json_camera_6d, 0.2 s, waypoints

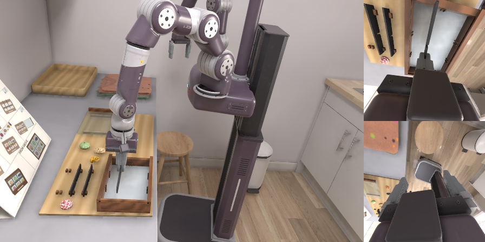R -16 -366 1538, -12 87 47, 87 -14 47, 94. L -202 151 913, -13 87 47, 99 8 13, 3. Base. Camera 1488, 12 -87 -47
{"right": {"position": [-0.016, -0.366, 1.538], "rotation": [-0.474, -0.469, 0.746, 0.873, -0.136, 0.469], "gripper": 0.094}, "left": {"position": [-0.202, 0.151, 0.913], "rotation": [-0.075, -0.483, 0.872, 0.989, 0.078, 0.128], "gripper": 0.003}, "base": [0.000, 0.000, 0.000]}

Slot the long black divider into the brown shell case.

{"right": {"position": [-0.016, -0.366, 1.538], "rotation": [-0.474, -0.468, 0.746, 0.873, -0.136, 0.469], "gripper": 0.094}, "left": {"position": [-0.179, 0.161, 0.918], "rotation": [-0.075, -0.482, 0.873, 0.989, 0.074, 0.126], "gripper": 0.000}, "base": [0.000, 0.000, 0.000]}
